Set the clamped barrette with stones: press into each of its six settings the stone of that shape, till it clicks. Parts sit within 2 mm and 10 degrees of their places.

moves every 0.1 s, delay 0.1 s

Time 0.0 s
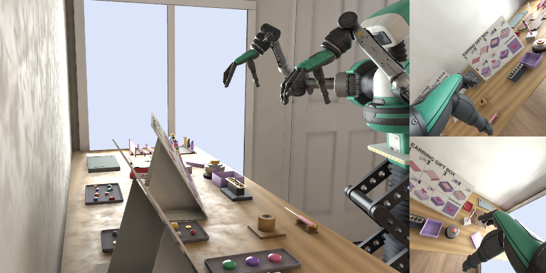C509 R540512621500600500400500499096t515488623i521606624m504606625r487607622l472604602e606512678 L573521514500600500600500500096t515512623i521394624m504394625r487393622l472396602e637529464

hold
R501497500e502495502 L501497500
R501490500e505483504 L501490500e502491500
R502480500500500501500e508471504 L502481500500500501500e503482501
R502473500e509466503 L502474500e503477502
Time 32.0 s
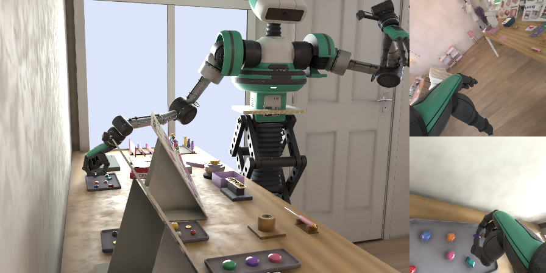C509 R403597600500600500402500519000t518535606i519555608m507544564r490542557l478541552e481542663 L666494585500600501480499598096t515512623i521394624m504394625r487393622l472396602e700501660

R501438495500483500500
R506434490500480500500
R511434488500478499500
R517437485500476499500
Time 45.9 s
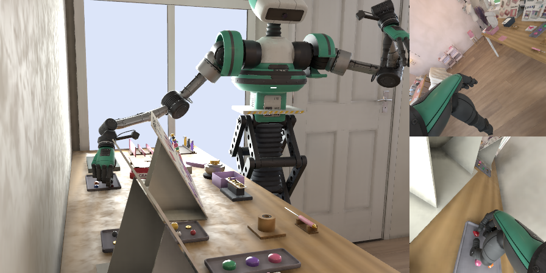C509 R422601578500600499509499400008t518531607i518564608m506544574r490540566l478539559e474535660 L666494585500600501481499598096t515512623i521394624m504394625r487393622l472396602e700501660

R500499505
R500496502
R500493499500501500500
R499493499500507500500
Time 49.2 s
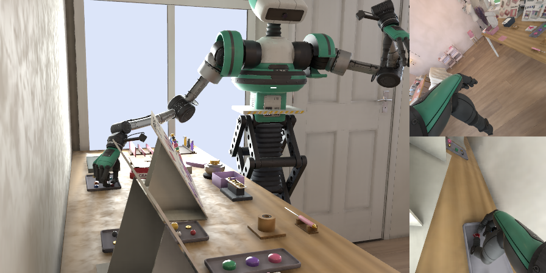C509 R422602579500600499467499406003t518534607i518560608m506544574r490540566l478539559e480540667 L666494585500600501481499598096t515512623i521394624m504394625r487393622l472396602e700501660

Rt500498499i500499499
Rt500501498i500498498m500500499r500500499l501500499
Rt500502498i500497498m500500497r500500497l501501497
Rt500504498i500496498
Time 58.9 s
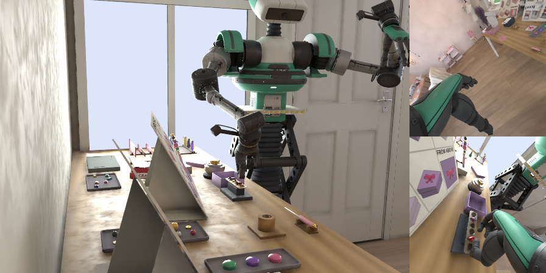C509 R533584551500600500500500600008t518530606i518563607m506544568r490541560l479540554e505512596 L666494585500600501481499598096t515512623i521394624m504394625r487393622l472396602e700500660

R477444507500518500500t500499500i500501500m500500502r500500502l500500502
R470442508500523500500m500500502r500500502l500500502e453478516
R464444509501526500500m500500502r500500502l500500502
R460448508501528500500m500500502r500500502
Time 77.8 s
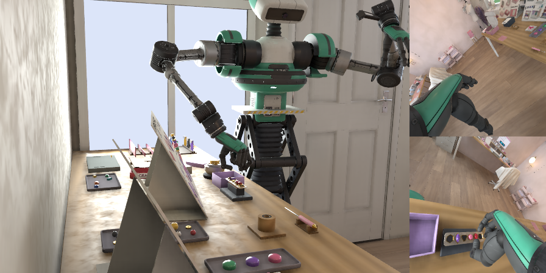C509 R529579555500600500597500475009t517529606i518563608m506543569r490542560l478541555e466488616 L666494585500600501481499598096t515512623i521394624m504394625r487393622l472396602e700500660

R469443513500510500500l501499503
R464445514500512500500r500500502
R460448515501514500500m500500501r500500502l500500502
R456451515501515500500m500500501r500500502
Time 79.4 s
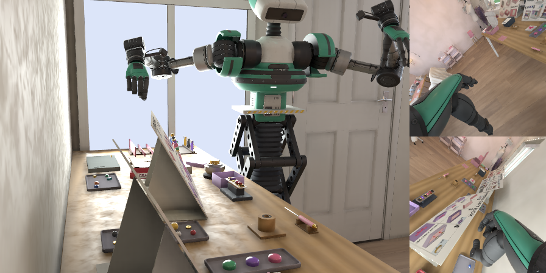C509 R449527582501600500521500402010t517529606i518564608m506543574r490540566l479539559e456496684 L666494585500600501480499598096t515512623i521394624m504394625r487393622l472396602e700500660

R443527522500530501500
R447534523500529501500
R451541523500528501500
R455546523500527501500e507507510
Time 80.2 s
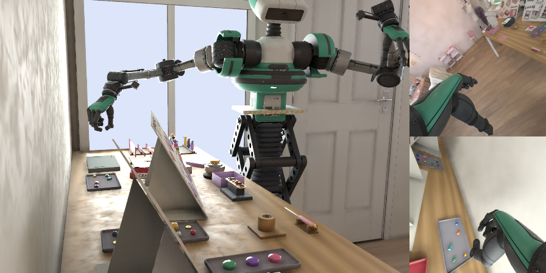C509 R411559600501600500448500415010t517529606i518564608m506543574r490540566l479539559e462500695 L666494585500600501481499598096t515512623i521394624m504394625r487393622l472396602e700500660

R477560521500518501500e494496491
R480560521500516501500
R484556518500512501500
R488548514500509501500
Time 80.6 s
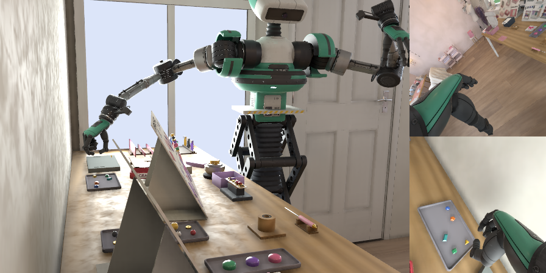C509 R402583608501600500429500430010t517529606i518564608m506543574r490540566l479539559e461501692 L666494585500600501481499598096t515512623i521394624m504394625r487393622l472396602e700500660

R491536509501505501500
R494524506501503501500
R497513503
R499507502
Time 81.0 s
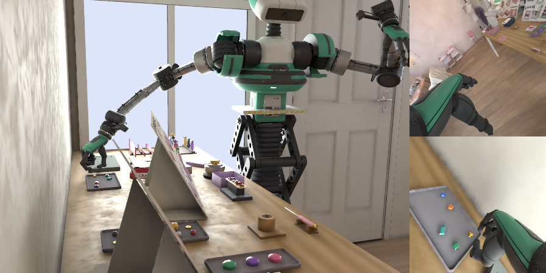C509 R399597611500600500424500435010t517529606i518564608m506543574r490540566l479539559e461507688 L666494585500600501481499598096t515512623i521394624m504394625r487393622l472396602e700500660

R499503501
R499502500
hold
R500500500
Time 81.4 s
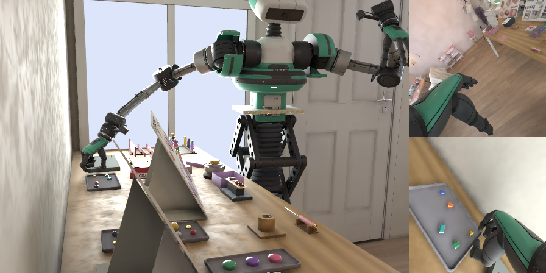C509 R399598612500600500424500435010t517529606i518564608m506543574r490540566l479539559e461508687 L666494585500600501481499598096t515512623i521394624m504394625r487393622l472396602e700500660

hold
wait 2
R501501497499499500500
R502503493499498500500
R503505492499498500500
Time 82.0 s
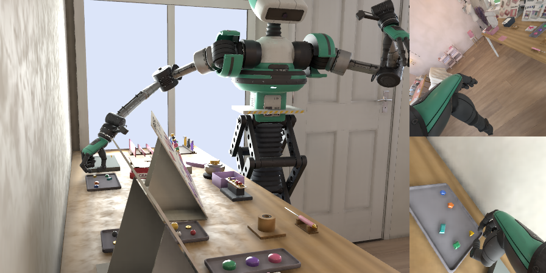C509 R399598611500600500425500434010t517529606i518564608m506543574r490540566l479539559e461508687 L666494585500600501481499598096t515512623i521394624m504394625r487393622l472396602e700500660

R502506494499498500500
R501507497
R501507499
R500505500
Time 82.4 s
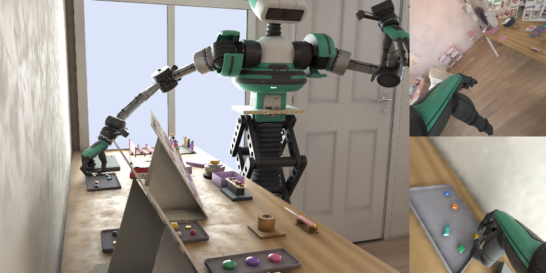C509 R400601609500600499426499433010t517529606i518564608m506543574r490540566l479539559e461509685 L666494585500600501481499598096t515512623i521394624m504394625r487393622l472396602e700500660

hold
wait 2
Rt501505500i501495500
hold
Ri500495500
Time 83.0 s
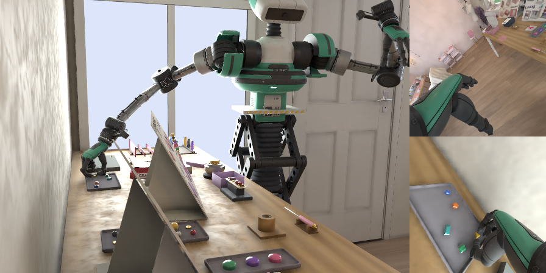C509 R400602609500600499426499433008t517530606i518563608m506543574r490540566l479539559e461510684 L666494585500600501481499598096t515512623i521394624m504394625r487393622l472396602e700500660

Rt500502500i500495500
Ri500495500
Rt500502500i501495500
Rt500500499i500498499
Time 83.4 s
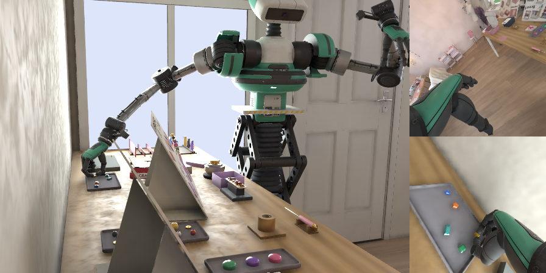C509 R400602609500600499426499433001t518534607i518557608m506543574r490540566l479539559e461510684 L666494585500600501481499598096t515512623i521394624m504394625r487393622l472396602e700500660

Rt500502497i501497497m500500497r500500498l500500497
Rr500500497l501500497
Rt500505498i501495498m500500497
Rm500500497r500500497l501501498
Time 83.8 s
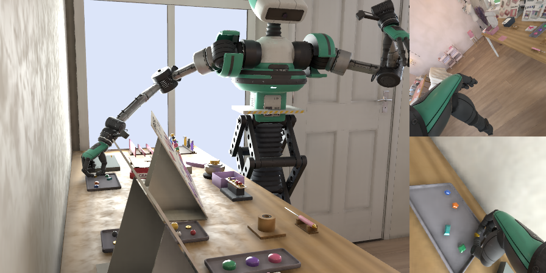C509 R400602609500600499426499433001t518534606i519557608m507543572r490540564l479539557e461510684 L666494585500600501481499598096t515512623i521394624m504394625r487393622l472396602e700500660

Rt500504499m500500497r500500497l500500498
Rm500500497l500500498
Rm500500497r500501497l500500498
hold
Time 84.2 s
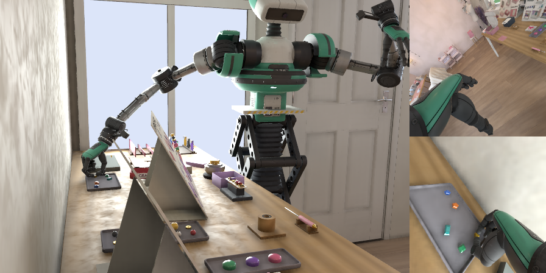C509 R400602609500600499426499433001t518534607i519556608m507544568r491540560l479540555e461510684 L666494585500600501481499598096t515512623i521394624m504394625r487393622l472396602e700500660

Rm500501498l500501498
hold
R500500500m500501499r499501499l500501499
R501495500501500500500
R502488499501499500500
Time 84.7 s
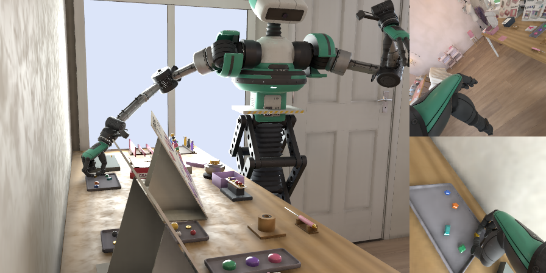C509 R400602609500600499426499433002t518534607i519556608m507545565r490541558l479541552e461510684 L666494585500600501481499598096t515512623i521394624m504394625r487393622l472396602e700500660

R504474497501498500500e499490509
R507462494501496500500
R511449491500492500500
R515441488500488500500e498470516
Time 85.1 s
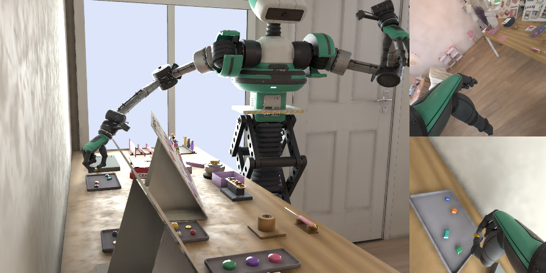C509 R401593608500600500428500431002t518534607i519556608m507545565r490542558l478541552e460506688 L666494585500600501481499598096t515512623i521394624m504394625r487393622l472396602e700500660

R518438486500484499500e499472514
R521438484500481499500e500476511
R525440482500477499500e499481506
R528442480500474499500e499486503
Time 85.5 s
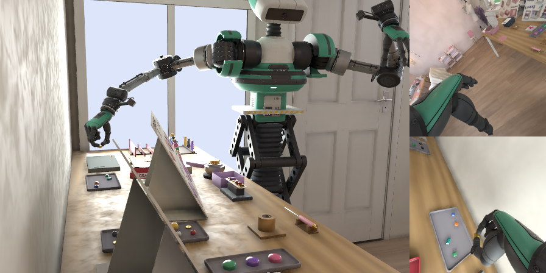C509 R408569603499600500443500418002t518534607i519556608m507545565r490542558l478541552e460495694 L666494585500600501481499598096t515512623i521394624m504394625r487393622l472396602e700501660

R532446479500472499500e498493499
R534447479500470499500e497496496
R537453479500469499500e495500491
R539458479500468499500e493501486
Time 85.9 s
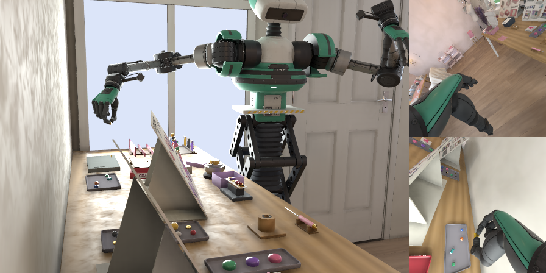C509 R420546595499600500478500403002t518534607i519556608m507545565r490542558l478541552e460490694 L666494585500600501480499598096t515512623i521394624m504394625r487393622l472396602e700500660

R542466479500468499500
R543470480500468499500
R545476480500468499500
R547481481500468499500
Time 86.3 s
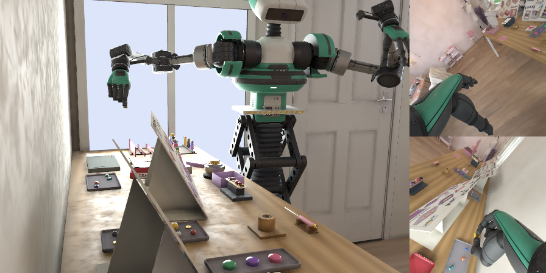C509 R437532587499600500521500402002t518534607i519556608m507545565r490542558l478541552e457490688 L666494585500600501480499598096t515512623i521394624m504394625r487393622l472396602e700501660

R549487481500468499500
R550492481500469499500
R552499481500469499500
R555504482500469499500e494498465
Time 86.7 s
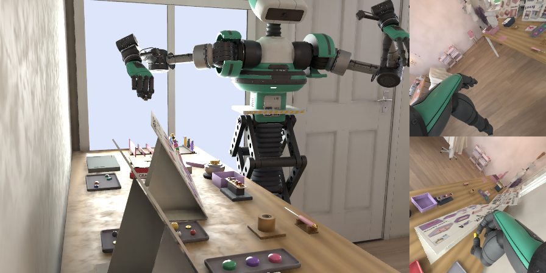C509 R456526579499600500561500421002t518534607i519556608m507545565r490542558l478541552e453489678 L666494585500600501481499598096t515512623i521394624m504394625r487393622l472396602e700501660

R558510482501469499500t501504498i500497499e495497462
R559515482500469500500i500497498m500499501r500500501l500500501e497495459
R559522483500470500500
R558526484500472499500t501506497i501495497r500501500
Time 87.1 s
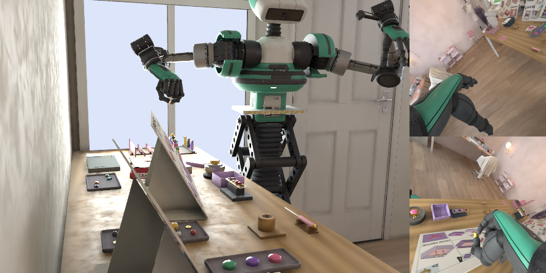C509 R479529572499600500589501455002t518534607i518556609m507545565r490542558l478541552e451488662 L666494585500600501480499598096t515512623i521394624m504394625r487393622l472396602e700501660

R557531485500474499500i501495498m500500499l501500500
R555535485500476499500t501505498m500501499
R552539486499478499500r500500499l500500499
R550542487499479499500
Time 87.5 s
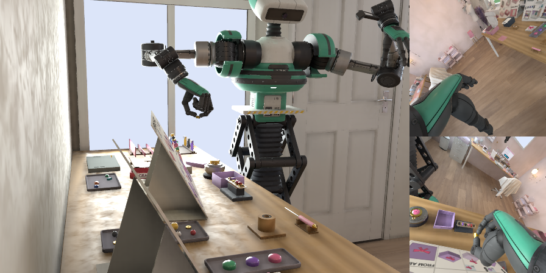C509 R502541565500600501600500491001t518534607i519556609m507544565r490542558l479541553e453484642 L666494585500600501480500598096t515512623i521394624m504394625r487393622l472396602e700500660

R547545488499481500500
R545549489500483500500e528503449
R541552489499485500500e531507453
R536553490499487500500e534513457
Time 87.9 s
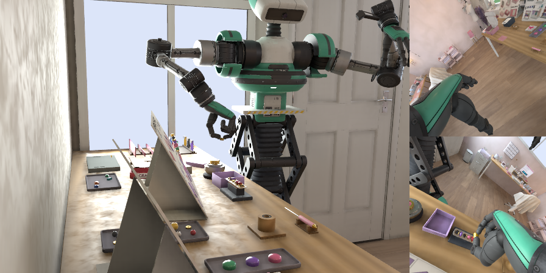C509 R521559561500600501598500519002t518534607i519556609m507545565r490542557l478541552e462484621 L666494585500600501481499598096t515512623i521394624m504394625r487393622l472396602e700500660

R527552493499490500500e531519467
R519547495499493499500e527520475
R510536497e517517487
R505525499499499500500
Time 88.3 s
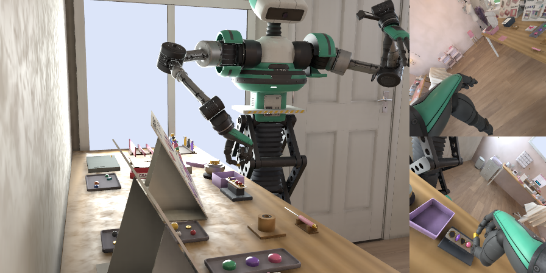C509 R534580557500600501594500534001t518534607i519556609m507545565r490542557l478541552e475490607 L666494585500600501481499598096t515512623i521394624m504394625r487393622l472396602e700500660

R501513499
R500508500t500504498i501496497r500500501
Ri501497498m500499502l501500501
R501501500r500500502l501499502
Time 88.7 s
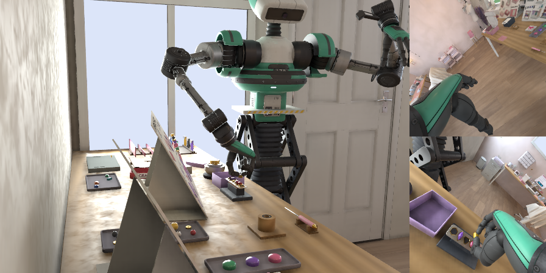C509 R535587557500600500594500535002t518534607i519556609m507545565r490542557l478541552e478494605 L666494585500600501481499598096t515512623i521394624m504394625r487393622l472396602e700500660

Rm500499502
R500500500r500499502
hold
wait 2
R499500501
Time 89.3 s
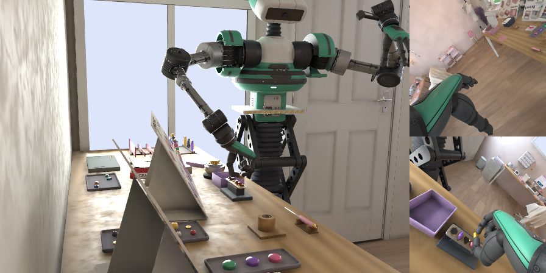C509 R535588557500600500594500535001t518534607i519556609m507543567r490541560l479540554e478494605 L666494585500600501480499598096t515512623i521394624m504394625r487393622l472396602e700500660

R497500501500499500500
R495501502
R494501502
R494501502
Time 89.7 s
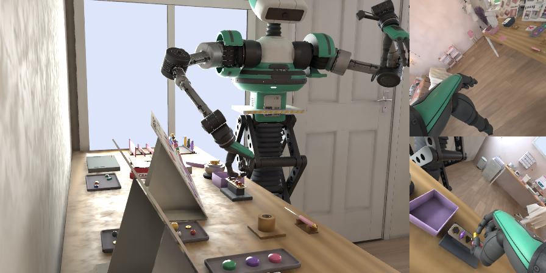C509 R534588557500600500593500536001t518534607i519556609m507543567r490541560l479540554e478494605 L666494585500600501481499598096t515512623i521394624m504394625r487393622l472396602e700500660

R494501502
R494501502
R495502502
R496504501
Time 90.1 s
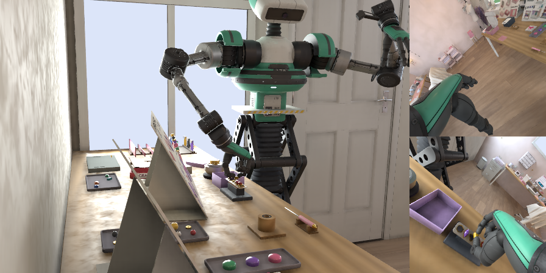C509 R531588558500600500593500536001t518534607i519556609m507543567r490541560l479540554e477495606 L666494585500600501481499598096t515512623i521394624m504394625r487393622l472396602e700500660

R497504501
R499504501
R500503500
R500503500
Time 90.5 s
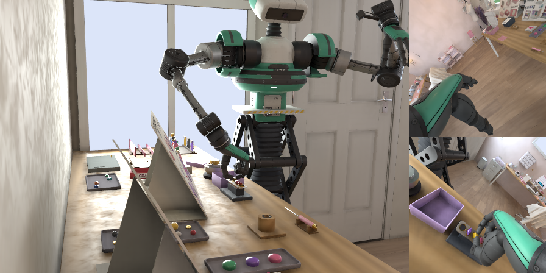C509 R530590558500600500593500536001t518534607i519556609m507543567r490541560l479540554e476495606 L666494585500600501481499598096t515512623i521394624m504394625r487393622l472396602e700500660

R500502500
R500503500
R500503500
R500504500t500503499m500500501l500500501
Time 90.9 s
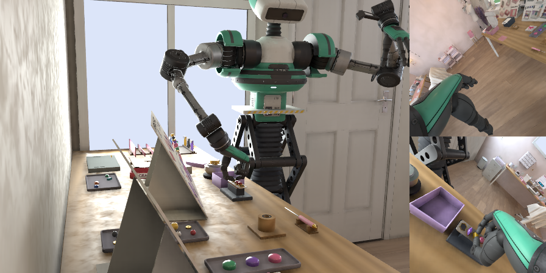C509 R530591558500600500593500536001t518534607i519556608m507543567r490541560l479540554e477496606 L666494585500600501481499598096t515512623i521394624m504394625r487393622l472396602e700500660

R500504500
R500505500i500496498
Rt500504499l501500500
Ri500495498m500501499r500501499l501500499
R500500500t500505498i501495498m500501498r500501498l500501498
hold
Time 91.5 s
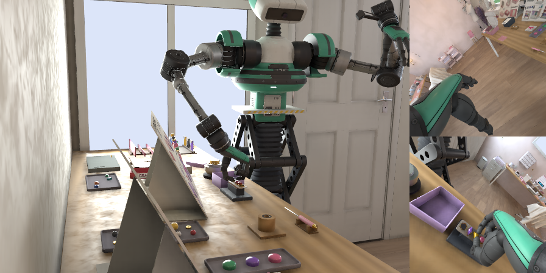C509 R531592558500600500593500536001t518534606i519556608m507544568r490541560l479540555e477496606 L666494585500600500481500598096t515512623i521394624m504394625r487393622l472396602e700500660

Rm500500498r500500498
Rt500505498l500500499
hold
hold
Rt500503499i500497499
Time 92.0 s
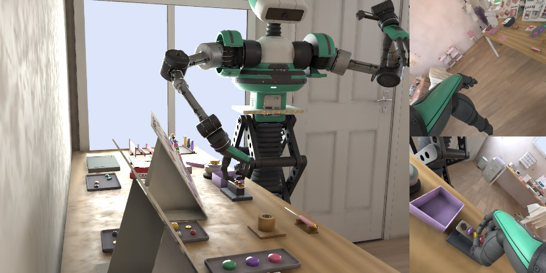C509 R531591558500600500593500536002t518534607i519556608m507544565r490542558l478541552e477496606 L666494585500600501480499598096t515512623i521394624m504394625r487393622l472396602e700500660

Rt500501500i500499500
R499500501t500499500i500501500
R499498501t500498500i500502500
R499494500t500497501i500503500
R499487500t500496500i499506500m500500502r500500501l500500501
R498475500500501500500i499506500m500499505r500498503l500500503
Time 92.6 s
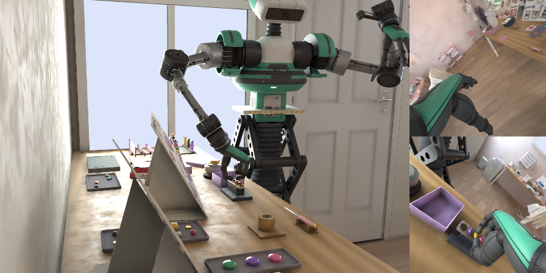C509 R530591558500600500593500536004t518532607i519558608m507544565r490542558l478541552e476496606 L666494585500600501480499598096t515512623i521394624m504394625r487393622l472396602e700500660

R497466500500502500500t499500499m500500506r500497504l500499503
R497474500m500500506r500499505l500500503e489494510
Re493507509
Rm500500503r500501503l500500502e496515508
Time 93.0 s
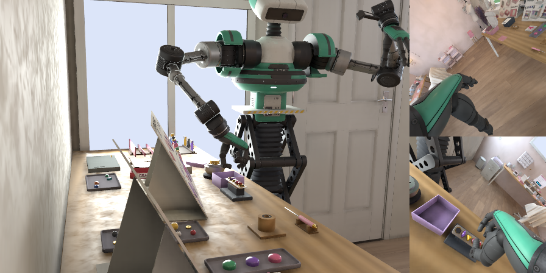C509 R529580558500600499594500534009t518530606i518564608m507544571r490539562l478540556e472492610 L666494585500600501481499598096t515512623i521394624m504394625r487393622l472396602e700500660

R500501500r500500503l501499503e497518508
Rr500500502e498517508
Rl501499502e499517507
Re499517508
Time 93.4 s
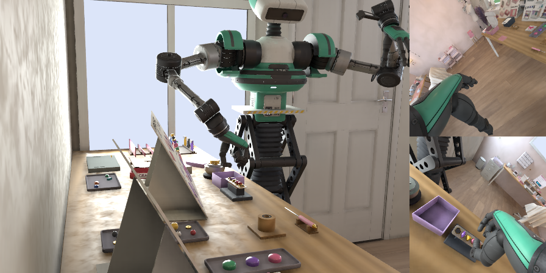C509 R529580558500600500594500534009t517530606i518564608m507544574r490540566l478540559e471498613 L666494585500600501481499598096t515512623i521394624m504394625r487393622l472396602e700500660

R500500500e500517507
Re501517507
Re502518508
Re503519508
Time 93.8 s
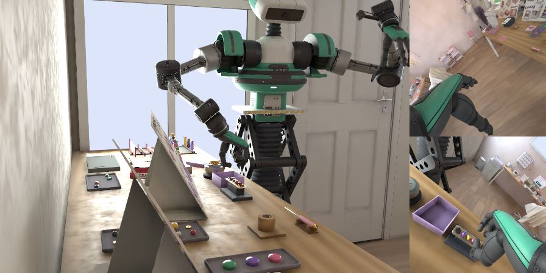C509 R529580558500600500594500534009t517530606i518564608m507544574r490540566l479539560e471505616 L666494585500600501480499598096t515512623i521394624m504394625r487393622l472396602e700500660

Re504520508
Re505521508
Re507522508
Re509523508
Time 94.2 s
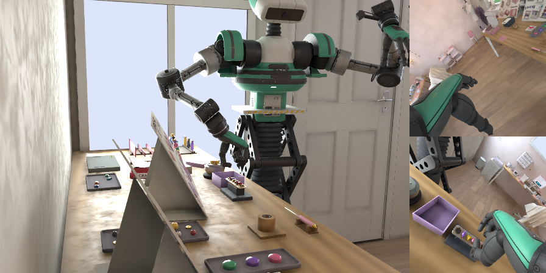C509 R529580558500600500594500534009t517530606i518564608m507544574r490540566l479539560e472513619 L666494585500600501480499598096t515512623i521394624m504394625r487393622l472396602e700500660

Re510523509
Re512524508
Re515525508
R495487500500502500500t500499500
